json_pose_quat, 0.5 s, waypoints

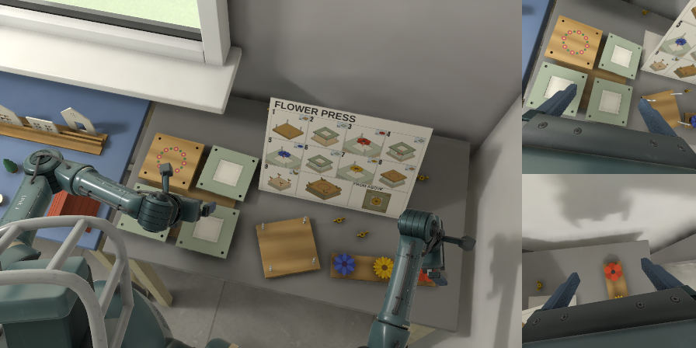R 542 -536 158, 15 -46 -87, -95 -32 0, 110. L 416 56 175, 52 3 -86, 19 -98 8, 110. Base. Camera 42 -307 1358, 39 18 -90, 42 -91 0
{"right": {"position": [0.542, -0.536, 0.158], "rotation": [0.148, 0.787, -0.563, 0.204], "gripper": 0.110}, "left": {"position": [0.416, 0.056, 0.175], "rotation": [0.012, 0.958, 0.102, 0.268], "gripper": 0.110}, "base": [0.000, 0.000, 0.000]}

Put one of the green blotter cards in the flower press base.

{"right": {"rotation": [0.147, 0.785, -0.566, 0.203]}, "left": {"position": [0.410, 0.062, 0.174], "rotation": [-0.018, 0.961, 0.080, 0.264]}}
